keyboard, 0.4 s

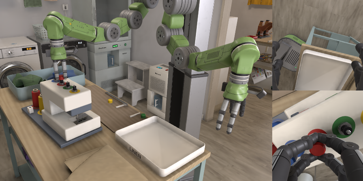R -352 381 1047, 0 100 0, 33 0 -94, 0, tips 19 -3 145, 18 4 145, -18 2 144, -18 -3 144. L 350 424 737, 0 100 0, -61 0 -79, 126, tips 18 74 147, 18 -74 147, -18 -74 147, -18 74 147. Base. Camera 1422, 1 39 92, 100 -1 0

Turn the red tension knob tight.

R> d1 f1 e51
